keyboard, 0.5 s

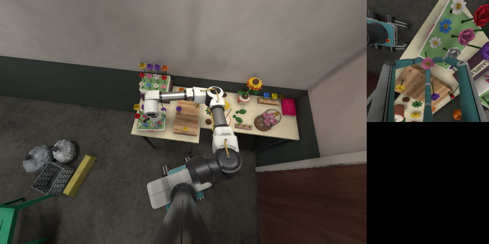R -181 1016 389, 0 99 10, -1 -10 99, 33, tips 0 -23 199, 19 11 199, -21 13 199. Base. Camera 1178, 0 93 36, 100 0 0

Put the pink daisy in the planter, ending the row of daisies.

> f15 x15 middle 1 -2 0
